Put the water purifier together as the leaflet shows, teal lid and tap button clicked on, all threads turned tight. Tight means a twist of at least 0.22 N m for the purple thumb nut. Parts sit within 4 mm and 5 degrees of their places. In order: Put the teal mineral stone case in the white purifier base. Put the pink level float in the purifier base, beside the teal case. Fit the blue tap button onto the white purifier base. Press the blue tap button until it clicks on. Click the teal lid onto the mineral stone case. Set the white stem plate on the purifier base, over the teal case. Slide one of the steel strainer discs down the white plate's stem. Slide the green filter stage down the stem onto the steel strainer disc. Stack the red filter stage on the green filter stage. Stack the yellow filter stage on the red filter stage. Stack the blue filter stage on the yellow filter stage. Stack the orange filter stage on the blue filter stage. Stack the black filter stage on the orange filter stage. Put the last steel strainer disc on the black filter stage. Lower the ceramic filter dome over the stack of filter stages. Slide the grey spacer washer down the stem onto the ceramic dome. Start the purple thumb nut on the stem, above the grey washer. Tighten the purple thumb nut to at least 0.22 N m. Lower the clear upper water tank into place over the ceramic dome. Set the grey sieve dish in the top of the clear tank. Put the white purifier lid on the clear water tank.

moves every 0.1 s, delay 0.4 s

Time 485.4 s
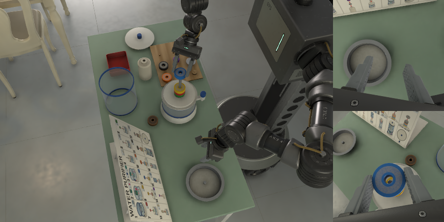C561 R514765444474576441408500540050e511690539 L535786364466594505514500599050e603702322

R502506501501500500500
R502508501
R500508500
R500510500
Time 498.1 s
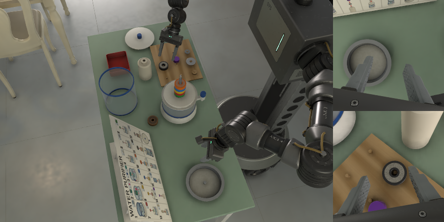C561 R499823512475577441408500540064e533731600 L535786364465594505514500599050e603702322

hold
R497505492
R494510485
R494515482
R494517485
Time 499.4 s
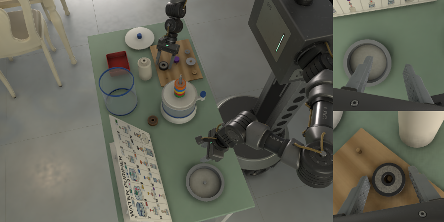C561 R495834507474576441408500539064e530740593 L535786364465594505514500599050e603702322

hold
hold
hold
R500498500
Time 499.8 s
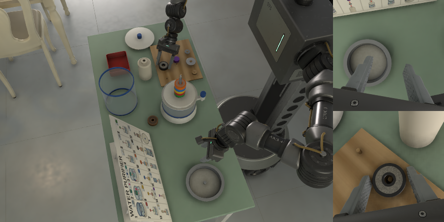C561 R495834507474576440408500539052e530740593 L535786363465594505514500599050e603702322

R501489499
R501477497
R504464488e496478503
R507455478
R509451470
R510451466
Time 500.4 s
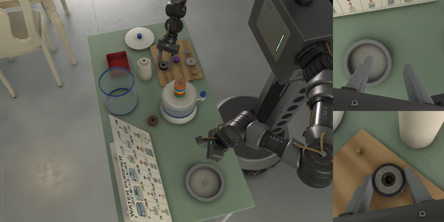C561 R495833507474576440408500539051e530739594 L535786364466594505514500599050e603702322

R511453465e483473482
R511453464
R511454464
R512454462
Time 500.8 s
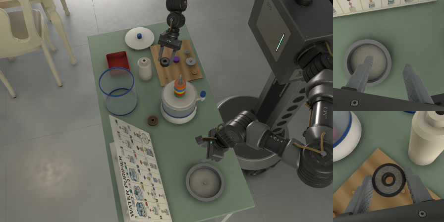C561 R498816499474576440408500540051e528730593 L535786364465594505514500599050e603702322

R512455461
R512456460e483461458
R512457460
R513457458
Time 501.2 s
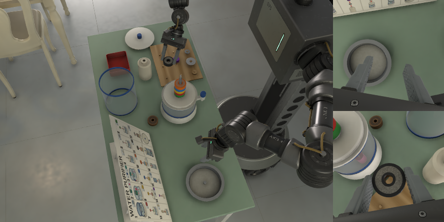C561 R502799487474576441408500540051e521719585 L535786364465594505514500599050e603702322

R514460457
R514464458
R512470460e501467453
R511479464
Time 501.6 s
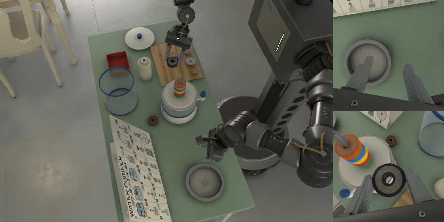C561 R507779469474576441408500539051e514705568 L535786364465594505514500599050e603702322

R508495473
R505507484
R502509494
hold
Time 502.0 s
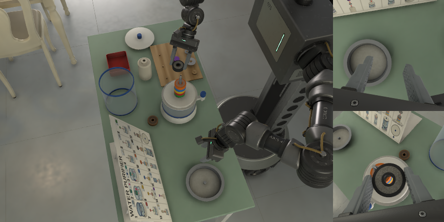C561 R512764452474576441408500540051e512690549 L535786363466594505514500599050e603702322

hold
hold
hold
R499504500501500500500
